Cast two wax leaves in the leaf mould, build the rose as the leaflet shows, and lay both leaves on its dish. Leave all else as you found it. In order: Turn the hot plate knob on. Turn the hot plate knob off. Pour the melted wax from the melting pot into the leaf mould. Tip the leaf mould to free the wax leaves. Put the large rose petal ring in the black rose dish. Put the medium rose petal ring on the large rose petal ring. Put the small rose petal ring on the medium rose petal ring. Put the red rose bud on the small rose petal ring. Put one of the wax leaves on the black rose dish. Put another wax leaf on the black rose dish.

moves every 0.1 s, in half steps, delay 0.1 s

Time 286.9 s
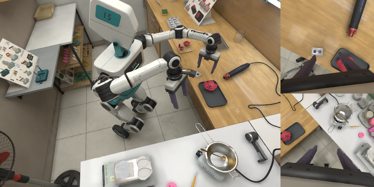C553 R537681367521596484438500421086e453627352 L599727471501600500577499436092e554680531

L482502602501490502497
L482502602501490502500
L483502603501490502497
L483502603501488502500
L483502603501488502500
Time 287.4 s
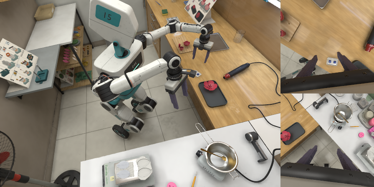C553 R537681367521596484438500421086e453627352 L595727497500600500582499443086e544681549

L483502603501490502500
L483502603500490500495
L482502602500490500500
L485500602501490502497
L485502602501490502500
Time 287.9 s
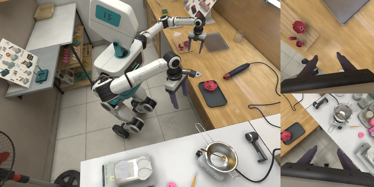C553 R537681368521596484438500421086e453627352 L590728525500600499588499452081e529679565

L483502603500490500497
L483502603502490499500
L483502603502488499500
L483502603501488502500e463498519
L486504585501492502497
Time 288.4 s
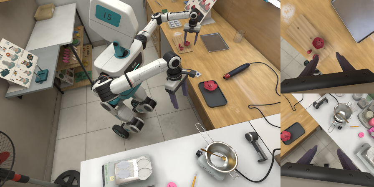C553 R537681367521596484438500421086e453627352 L586728554500600500592500461075e515675574

L491512556502494499500
L495516529
L498512511
L499508503
hold
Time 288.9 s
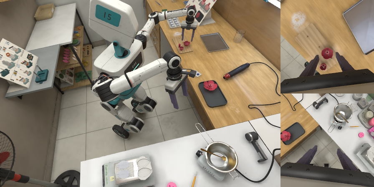C553 R537681367521596484438500421086e453627352 L584731568500600500594500466072e510675576

hold
hold
L502504499500506500500
L503512501500512500500
L501526502498514501500
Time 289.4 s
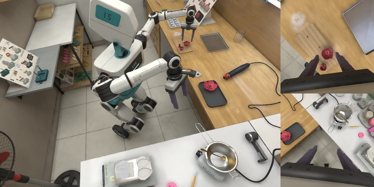C553 R537681367521596484438500421086e453627352 L584732568500600500593500463072e510675576

L501536502498514501500
L500532500
L500522500
hold
L500502500
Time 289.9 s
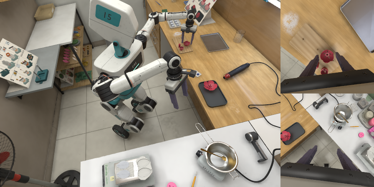C553 R537681368521596484438500421086e453627352 L584739568500600500590500456072e510675576

hold
L500500500502502499496
hold
L500500500500500500496
hold
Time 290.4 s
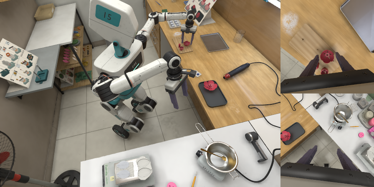C553 R537681367521596484438500421086e453627352 L584739568500600500589500455072e509675576

L500500500500500500496
hold
L500500500500500500496
hold
L500500500500500500496
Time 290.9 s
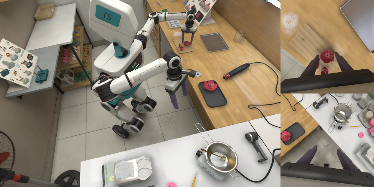C553 R537681367521596484438500421086e453627352 L584739568500600500589500455064e509675576

hold
L500500500500500500496
hold
L500500500500500500496
hold
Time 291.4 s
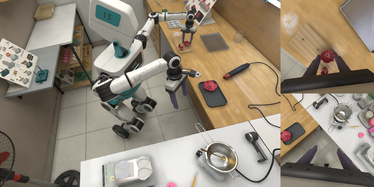C553 R537681368521596484438500421086e453627352 L584740568500600500589500455058e509675576

L500490500500500500496
L500474500500500500505
L502452499
L502430496
L503432475500498500500
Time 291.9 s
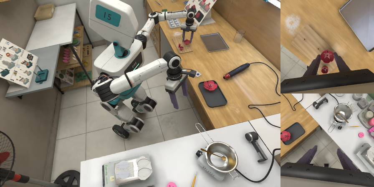C553 R537681368521596484438500421086e453627352 L584734568500600500589500455058e510675576

L507454441501496502500
L514478415501494502500
L518492403498494501500
L516498399498494501500
L516500399500494500500
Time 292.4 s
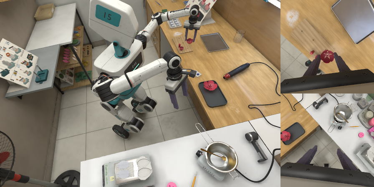C553 R537681367521596484438500421086e453627352 L587723548500600500591500459057e520676571

L516502399500494500500
L516502399498494501500
L516500399498494501500
L518500398499494498500e554504455
L516500399499494498500e551500450
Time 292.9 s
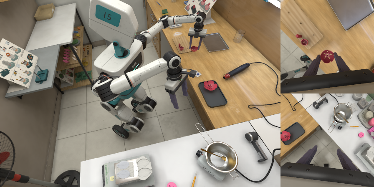C553 R537681368521596483438500421086e453627352 L591723523499600500593501464057e532679562

L516500399500494500500e552502445
L516500399500492500500e552502440
L518500398499492498500
L516498399499494498500
L516500399500494500500
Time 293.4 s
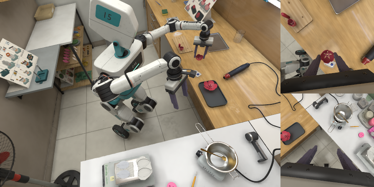C553 R537681367521596484438500421086e453627352 L596723492500600500596500471057e549679542

L518500398498494501500
Re499500498 L518500398499494498500e529484424
L516500399499494498500e524480423
L516498399499494498500e521484415
L516502399499494498500
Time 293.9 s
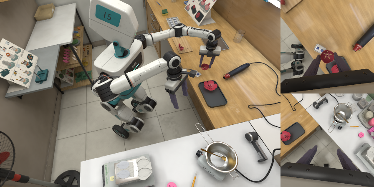C553 R537681368521596483438500421086e453627352 L600723467499600500597501477057e556677523

L516500399499494498500
L517502401499494498500
L517504408499494498500
L512508433499496498500
L507512470
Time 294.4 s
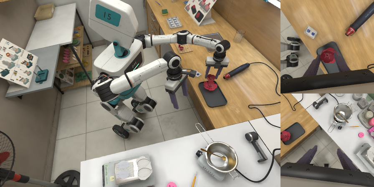C553 R537681367521596483438500421086e453627352 L604723438499600500598501483057e558674492

L503510493
L501508502
hold
hold
hold
